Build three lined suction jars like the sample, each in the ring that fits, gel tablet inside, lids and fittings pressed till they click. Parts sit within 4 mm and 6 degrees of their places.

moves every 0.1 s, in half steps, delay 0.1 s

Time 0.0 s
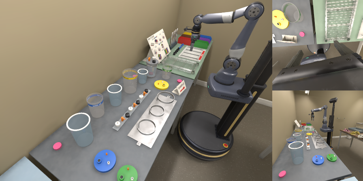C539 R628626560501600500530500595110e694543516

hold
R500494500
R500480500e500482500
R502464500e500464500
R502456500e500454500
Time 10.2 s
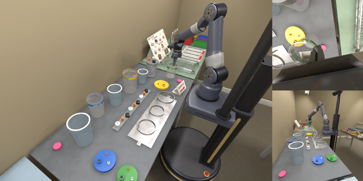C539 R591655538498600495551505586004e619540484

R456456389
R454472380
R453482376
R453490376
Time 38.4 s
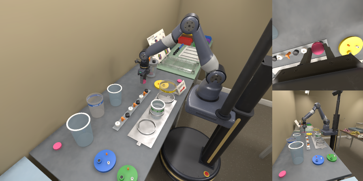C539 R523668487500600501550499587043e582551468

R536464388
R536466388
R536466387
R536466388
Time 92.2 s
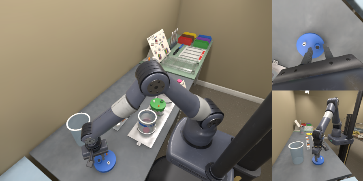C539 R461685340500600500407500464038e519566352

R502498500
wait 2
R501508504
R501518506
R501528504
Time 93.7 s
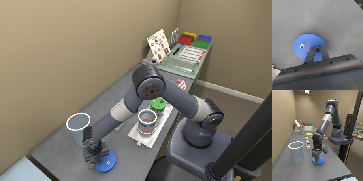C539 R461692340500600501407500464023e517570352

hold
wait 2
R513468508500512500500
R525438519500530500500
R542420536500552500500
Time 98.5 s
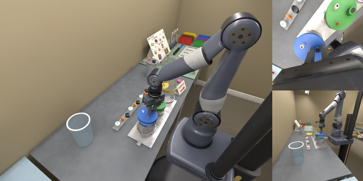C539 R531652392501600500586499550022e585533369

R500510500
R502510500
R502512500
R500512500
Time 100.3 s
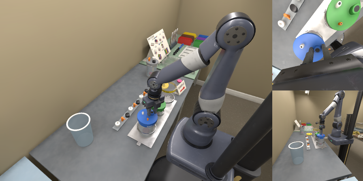C539 R531655392501600500586499550032e581533370

R500486500
R498460500
R480446497500498502504
R447450491
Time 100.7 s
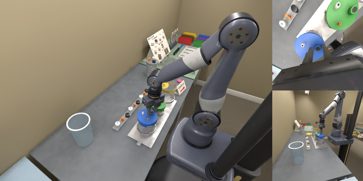C539 R530651392501600500586499550032e585533369

R413462485498500500506
R390478481
R378490479500502500505
R374496478
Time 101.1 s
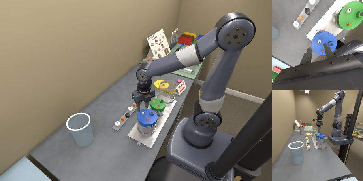C539 R513643389501600500586500551042e578533370

R374498476500500502506
R374500478
R376500478498500502505
R374500478
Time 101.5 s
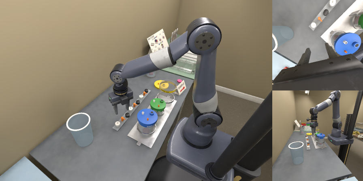C539 R486642384501600501587499550053e556539372

R374498478500500502506
R374498478
R376502478500500502505
R376506478
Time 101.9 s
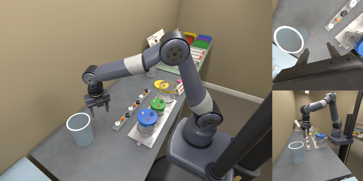C539 R458642379501600500587499550064e535550372

R393512483
R421518488
R453522492
R482522497
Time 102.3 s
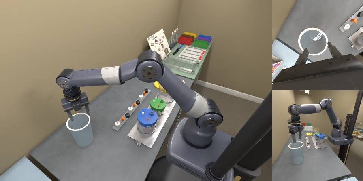C539 R435645375501600500587499550069e517567371

R498516502500500502503
R504508503
hold
hold
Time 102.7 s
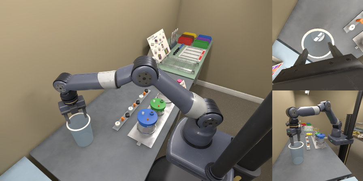C539 R432649374500600500587500550072e514571371

hold
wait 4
R506496501
hold
hold
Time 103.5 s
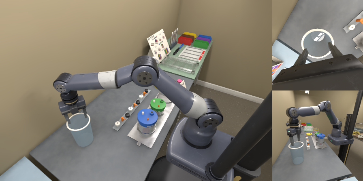C539 R432649374500600500587500550072e515570371

hold
R502516502
R501532504502502498500
R501534504
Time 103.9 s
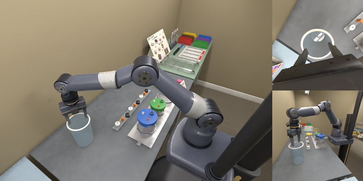C539 R432651375500600500587500550072e515571371

R502520500500500500514
R504510501
hold
hold
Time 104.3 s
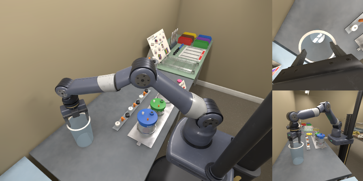C539 R432655375501600501587499550084e513573371

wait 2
R517472509
R535444520
R562432539
R586440554
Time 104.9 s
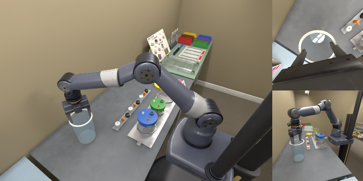C539 R437648378501600501587499549084e517568372

R601446562
R605450563
R607452563
R607450563
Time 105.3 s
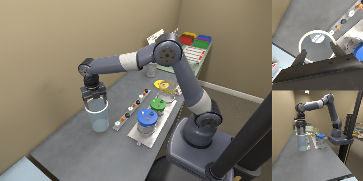C539 R458637391500600500587499550084e534551376

R603450563
R604448565
R606450565
R605450563
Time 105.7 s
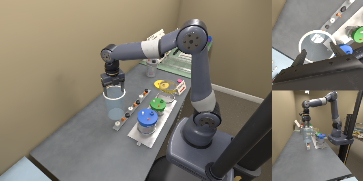C539 R481627405500600500587500550084e553540378

R604450565
R604450565
R604452565
R604452565
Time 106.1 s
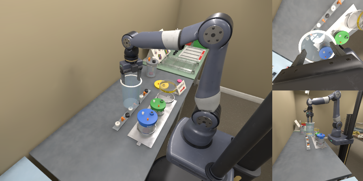C539 R503617418500600500587500550084e571535377

R606454567
R606456565
R608460568
R606464567
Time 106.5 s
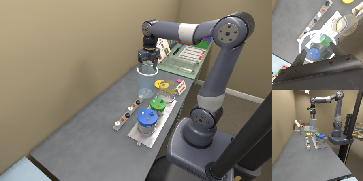C539 R526607432500600499587500550084e582533373

R608470570
R608474568
R608482570
R604490567
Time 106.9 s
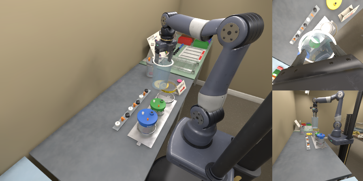C539 R549601446500600499587500550084e586533371

R584506553
R557518536
R529522519
R509520508
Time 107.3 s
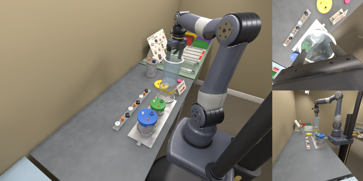C539 R564603455500600499587500549084e586533375

R500512502
hold
R500500500
hold
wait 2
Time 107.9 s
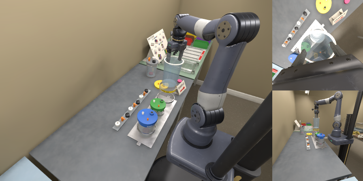C539 R565606456501600499587500549084e586533376

hold
R498500500
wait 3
R494510497
R490526496
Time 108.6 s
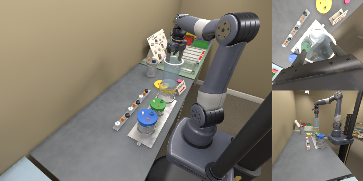C539 R564606456501600500587500549084e586533376

R492552497
R498576498
R500594500
R500602500
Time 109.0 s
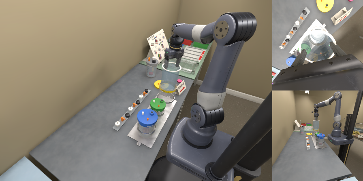C539 R563620455501600500587500550084e585533378

R500608500
R500604500
R500594500
R500574500
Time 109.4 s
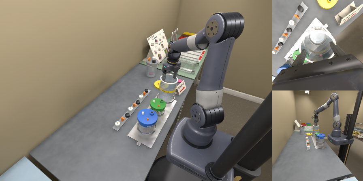C539 R563643455501600499587500550084e583535388

R500546500
R500524500
R500508498
R500502498500500500500
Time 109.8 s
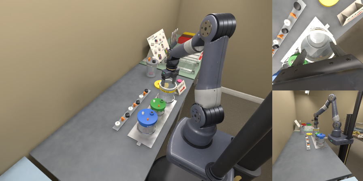C539 R563652455501600500587500550084e580537395

R500500498500500500490
hold
hold
hold
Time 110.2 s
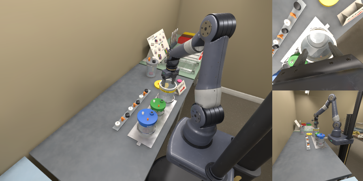C539 R563652455501600500587499550074e580537395

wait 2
R502470502
R505442507500500500497
R521442532500502500500
R538462561500504500496
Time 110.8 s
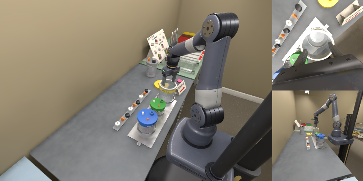C539 R563646456501600500587499550071e582536391

R554486587500506500500
R559504593500506500500
R552514584500506500500
R546520573500504500496
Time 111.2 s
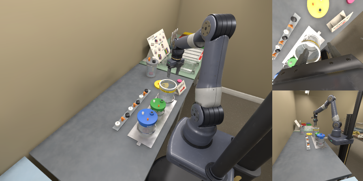C539 R574642473500600499589500546067e584539401

R547534577502504498500
R554548587502506498500
R559556593502508500500
R558560595502506500496
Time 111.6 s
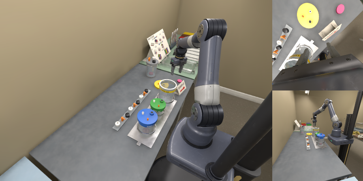C539 R584649490500600499590500543063e587548417

R557560593502506500500
R557560593500506500500
R557564593502506498500
R556568589502506498497
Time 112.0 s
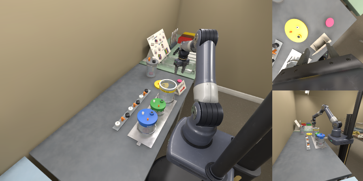C539 R597662511500600499592501538059e593564436

R546574575502506500500
R540584564
R525578541502502500500
R511562518
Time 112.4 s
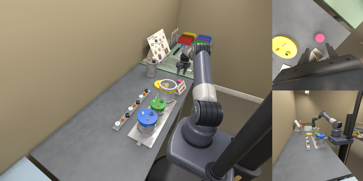C539 R607678528500600499594501535056e599588450

R501540506
R500526502
R500512500
hold
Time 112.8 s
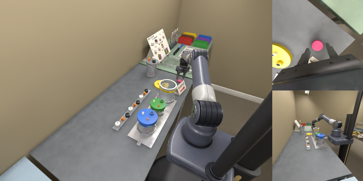C539 R609689531499600500594501534056e600597454

hold
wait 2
R498498498
R499498496
hold
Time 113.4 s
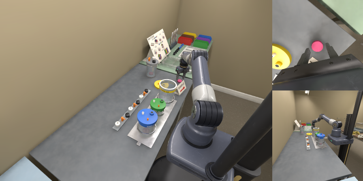C539 R609689531500600500594500534056e600597454

R498496498
hold
hold
R499512496
R499524496498500498500
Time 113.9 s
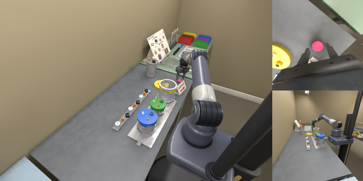C539 R609689531500600500594500534056e599597454

R498524498
R498516498
R500506498
hold
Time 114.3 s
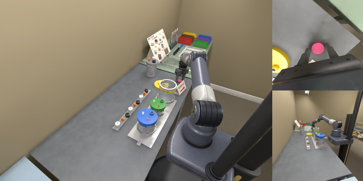C539 R609694530501600499594500534056e599600454

hold
R498498498500500500484
hold
hold
hold
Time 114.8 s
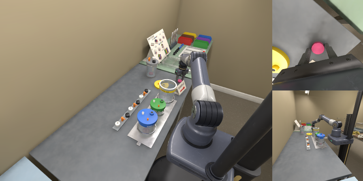C539 R608694530501600499594500534047e599600455

hold
hold
R501470496
R499436494
R494406489
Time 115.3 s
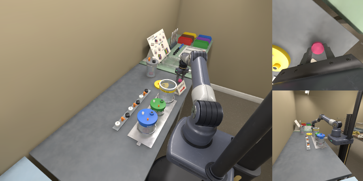C539 R609690530501600499594500534043e599599454

R486396477
R473398457
R461408434
R451424418
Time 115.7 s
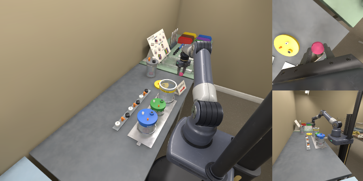C539 R604669523501600499594500534043e597581447

R446436413
R445442409
R442444405
R442446405
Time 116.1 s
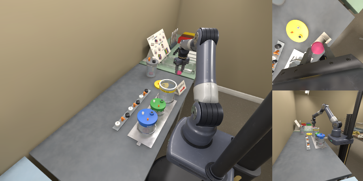C539 R593655505501600500594499534043e591560432

R442448405
R442450405
R442452405
R440456402
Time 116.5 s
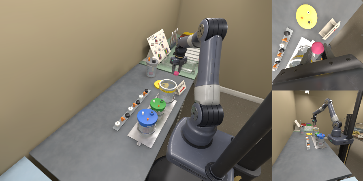C539 R580644484501600500594499534043e586545414

R440464402
R440476402
R441490407
R457510432
